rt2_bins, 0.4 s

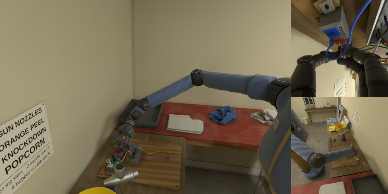R 953 -198 74, 28 73 -62, -93 36 0, 0, tips 0 -14 159, 15 11 160, -15 3 159. Base. Camera 512 789 842, 23 -91 -36, -97 -25 1

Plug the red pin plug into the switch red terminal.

0 125 119 128 121 131 128 254 128 128 128 128 128 128 128 128 128 128 128 128
